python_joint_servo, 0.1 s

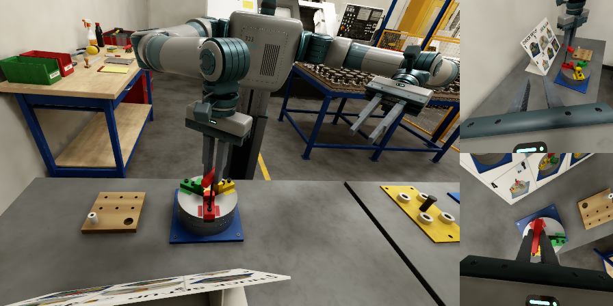R joints 87 15 -77 63 -98 99 69, 747 -89 227, 0 0 -100, -36 -93 0, 17. L joints 87 69 -80 119 -96 41 10, 658 247 352, 61 -57 -54, -68 -73 0, 32. Torso joints 819. Base. Camera 1147 -49 567, -83 -2 -56, -10 99 12
right.servo_j([1.519, 0.254, -1.350, 1.108, -1.716, 1.727, 1.204])
right.gripper.move(0.017)
left.servo_j([1.524, 1.204, -1.391, 2.073, -1.679, 0.707, 0.177])
left.gripper.move(0.032)
torso.move(0.819)
base.move(0.000, 0.000, 0.000)

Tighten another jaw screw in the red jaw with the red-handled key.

right.servo_j([1.507, 0.256, -1.326, 1.114, -1.734, 1.736, 1.806])
right.gripper.move(0.000)
